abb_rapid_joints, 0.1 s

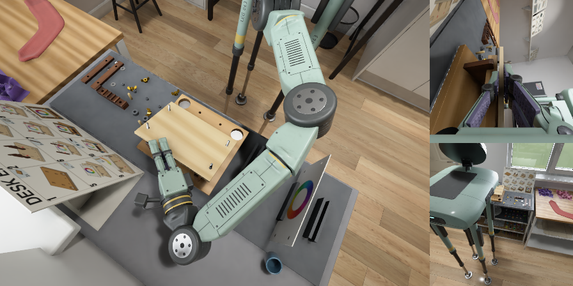R joints -43 96 114 62 -3 104 34, 722 -37 892, -53 -84 -15, -27 0 96, 7. Torso joints 592. Base. Camera 804 170 1375, -34 -18 -92, -57 82 5
MoveAbsJ [-43.3,95.8,114.4,62.0,-3.2,103.7,34.4], vmax, fine, tool0;
g_MoveTo 7.4;
Set_torso [592.4];
Set_base [0.0,0.0,0.0];

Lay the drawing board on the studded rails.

MoveAbsJ [-42.8,95.1,114.6,61.0,-2.8,104.1,34.4], vmax, fine, tool0;
g_MoveTo 0.3;
Set_base [-0.1,-0.1,0.0];
